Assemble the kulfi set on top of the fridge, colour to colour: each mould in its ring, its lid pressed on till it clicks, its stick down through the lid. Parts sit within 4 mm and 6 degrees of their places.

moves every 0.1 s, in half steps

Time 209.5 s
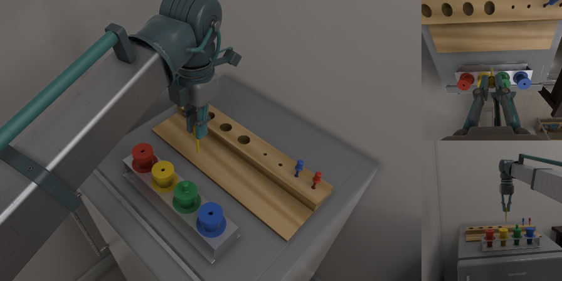C548 R491615361500600500570500428012e477563340

R394510458
R419518468
R452516480
hold
R492504498
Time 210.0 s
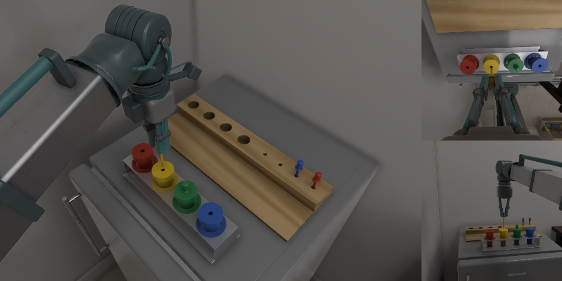C548 R475617355500600500570500428012e463565334

hold
hold
hold
R500514500
R500530500
R500548500
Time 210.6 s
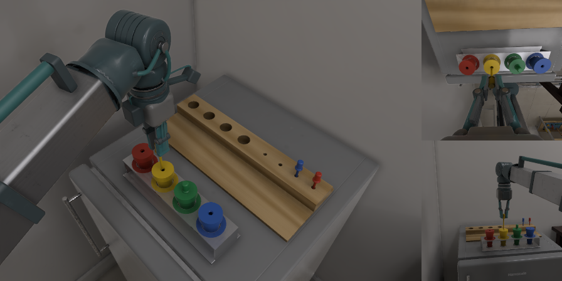C548 R475620355499600500570501428012e463567334

R500560500
R500566500
R500566500
R500556500
R500542500
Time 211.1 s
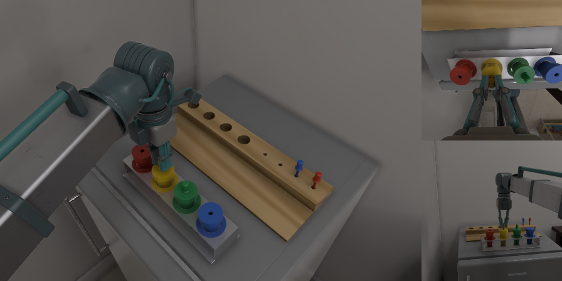C548 R475633355499600500570500428012e463578334

R500524500
hold
R500504500
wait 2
R500502500500500500514
hold
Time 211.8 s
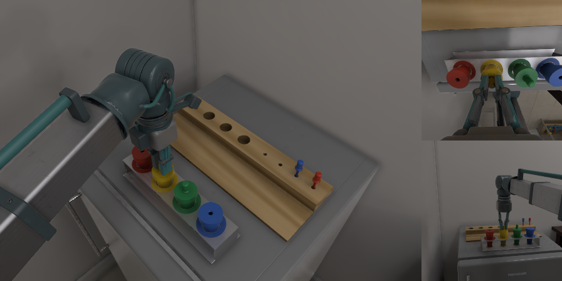C548 R475635355500600500570500428012e463580333

hold
hold
hold
hold
R500484500
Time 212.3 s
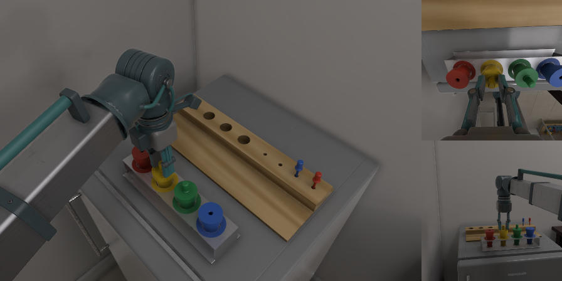C548 R475635355500600500570500428026e463580333

R500456500
R523434502
R560426505
R600444508500500500505
R628472512
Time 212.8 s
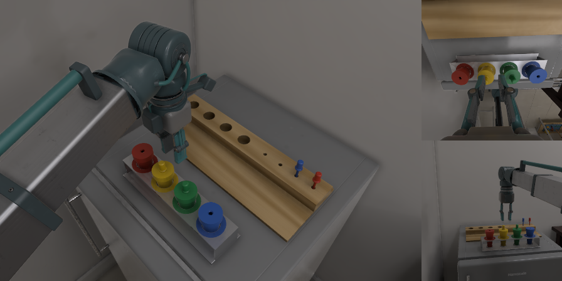C548 R484623356500600500570501428029e469571334

R642498512
R649514513
R649520513
R649520513
R649520513
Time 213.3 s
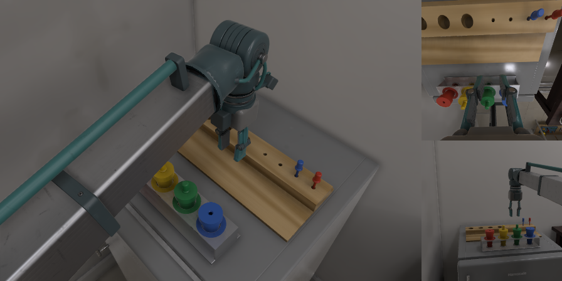C548 R514626358499600500570501428031e496572338

R649522513
R649524513
R648524511
R634528511
R607532509
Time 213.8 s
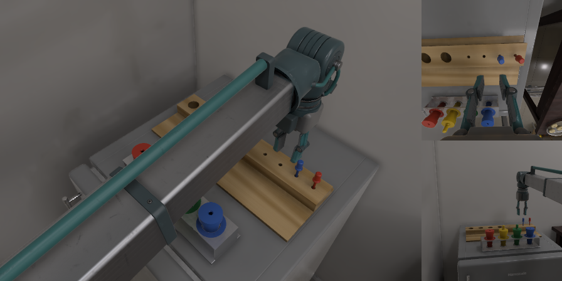C548 R543631360499600500570501428031e524576342

R571532505
R537522503
hold
hold
hold
hold
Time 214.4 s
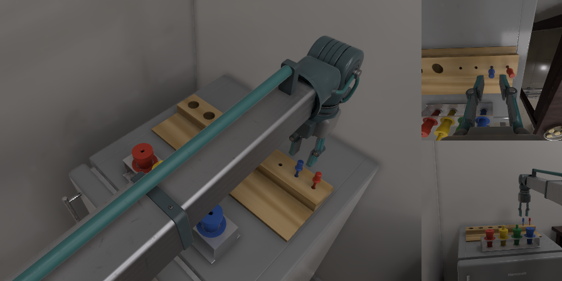C548 R550634361500600500570501428031e532579343

R500522500499502498500
R500542500
R500552500
R500546500
R500528500
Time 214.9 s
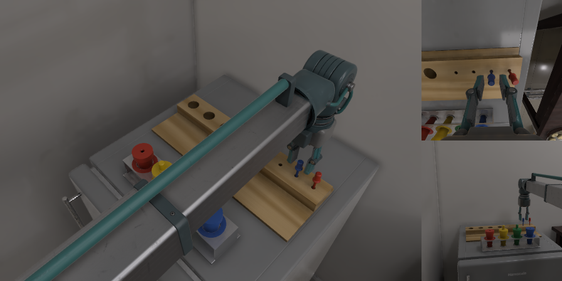C548 R550642361500600500569500428031e532585343

hold
hold
R500500500500500500477
hold
hold
